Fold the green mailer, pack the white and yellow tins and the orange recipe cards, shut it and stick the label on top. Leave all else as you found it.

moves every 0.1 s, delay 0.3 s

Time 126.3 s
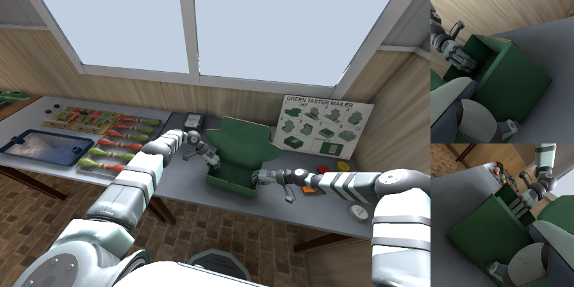C550 R549668333470594513413467537005t512529603i515546603m504547603r490550601e600577281 L498671353507600497411507546004t512474604i517457605m503458605r489460602e456594317

R500506503498498495500e495501506
R500509504498499493500
R499512504497500493500m500493496r499499500
R498515503498500494500t505530483i503482491r500498500
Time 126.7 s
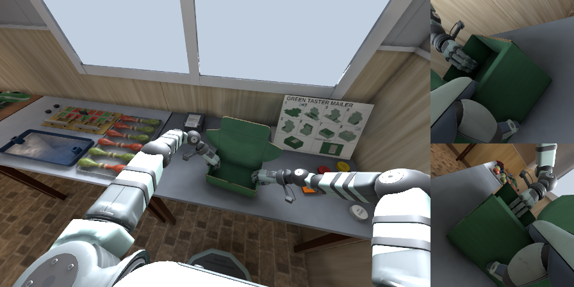C550 R549669333473595512412470537004t512530602i514546603m504548603r490550601e599576282 L497671353507600497411507546004t512474604i517458605m503458605r489460602e456594317

R498517503
R498517501498501499500
Rm501492497r500497499
hold
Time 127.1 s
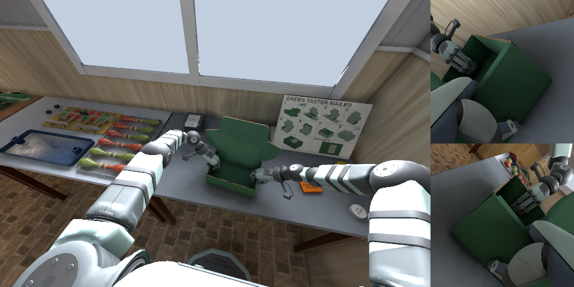C549 R550670335484598509409482536003t512532602i515547604m503549603r490551601e595573286 L497671354506600498411507545004t512474604i517458605m503458605r489461602e455595318

R498514500499500499500
hold
Rt503523489i501486494m500494498
R497515500t501508497i500495498m500498499r500499500
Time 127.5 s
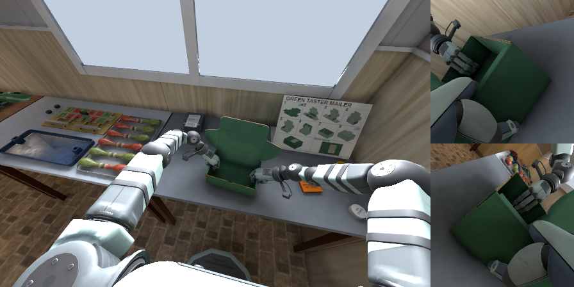C549 R550670336483598508409482537003t513532602i516547604m503549603r490550601e595573286 L497671354506600498411506545004t512474604i517458605m503458605r489461602e455595318

R496516500t500499500i499500500m500501500r500501500
R496515500i498501500
R496514500t500501500i499502500m500502500r500502500
Rt500502499r500502500
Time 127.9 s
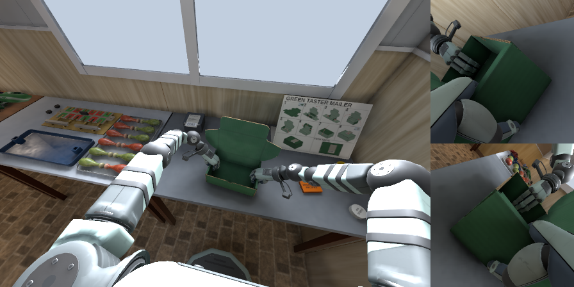C549 R549671336484598509409481536005t513530602i518547604m503548603r490550601e595573286 L497671354506600498411507545004t512474604i517458605m503458605r489461602e455595318

R497512499t500501499i499504500m500503500r500504500
R498506499t500497500i500506501m500505501r500505500
R499501499t500496501i501507501m500506501r500505501
R499500499t501495502i501506501m500505502
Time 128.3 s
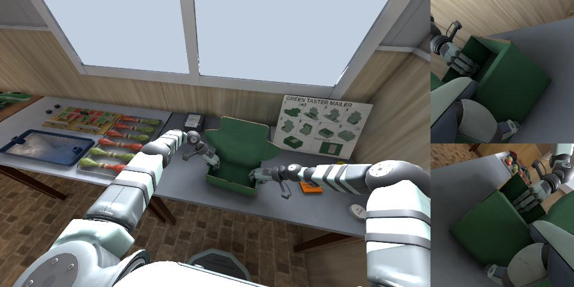C549 R549671336483598509409481536011t512526603i516549604m503550603r490552601e595574286 L497671354506600498411506545004t512474604i517458605m503458605r489461602e455595318

Ri501504501
R499506499t500498501m500502501r500501500 Lt500474489r502506497
R500512499
R501515499i501501500
